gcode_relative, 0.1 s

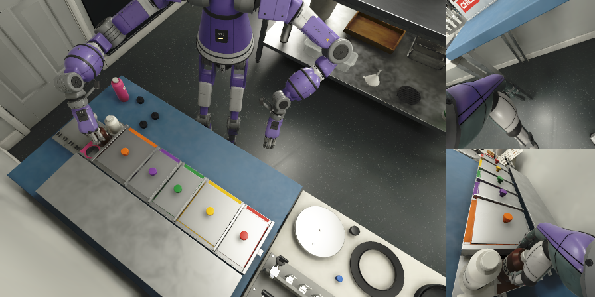R 514 -415 962, -1 -2 -100, 87 49 -2, 41, tips 16 16 124, 24 72 125, 6 73 125, -11 43 56. L 273 279 750, -25 0 -97, -97 1 25, 96, tips 15 12 123, 21 -106 124, 4 -106 125, -13 -107 122. Base. Camera 961 127 1894, -45 -4 -89, -16 99 3

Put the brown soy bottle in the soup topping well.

T1 G91 G1 X0.4 Y0.0 Z-0.4 A0.0 B0.0 C0.0 S27.9
T1 M100 (thumb) -0.5 -10.0 1.5
T1 M100 (index) 0.5 5.1 0.6
T1 M100 (middle) 0.0 4.5 1.0
